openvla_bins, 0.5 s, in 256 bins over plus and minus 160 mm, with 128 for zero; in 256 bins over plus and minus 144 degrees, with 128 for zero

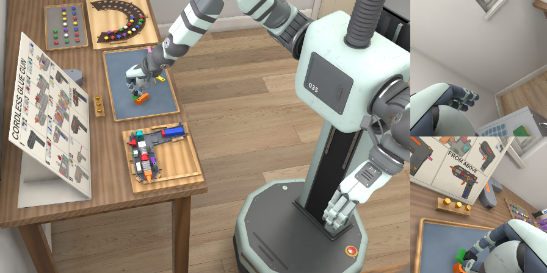R -211 -138 1517, -4 68 73, -84 -41 34, 0, tips 13 30 104, 15 49 106, 6 37 53, -8 36 47. L 278 138 971, -4 68 73, 80 -42 43, 81, tips 13 10 103, 18 -89 104, 3 -89 105, -11 -90 102. Base. Camera 1096, 4 -68 -73

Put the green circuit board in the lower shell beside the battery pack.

162 190 77 129 109 107 0 129 128 128 128 128 128 128 128 128 128 128 128 128 128 128 128 128 128 255 128 128 128 128 128 128 128 128 128 128 128 128 128 128 128
